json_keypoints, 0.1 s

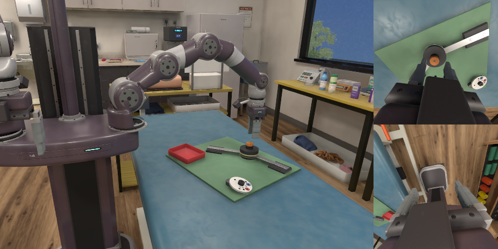R 341 -75 277, 0 0 -100, 0 -100 0, 94. L 28 710 117, 1 1 -100, 98 -21 0, 45. Base. Camera 943 119 518, -90 29 -33, 30 95 1
{"right": {"points": [340.9, -74.3, 396.7, 340.8, -17.5, 276.6, 340.8, -131.5, 276.8]}, "left": {"points": [27.2, 709.4, 237.1, 59.6, 703.3, 117.2, -4.0, 717.3, 117.0]}, "base": [0.0, 0.0, 0.000]}

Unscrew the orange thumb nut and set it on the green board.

{"right": {"points": [340.9, -74.7, 396.7, 340.8, -17.8, 276.6, 340.8, -131.8, 276.7]}, "left": {"points": [23.7, 702.9, 223.6, 56.2, 696.8, 103.7, -7.4, 710.7, 103.5]}, "base": [0.1, 0.0, 0.000]}
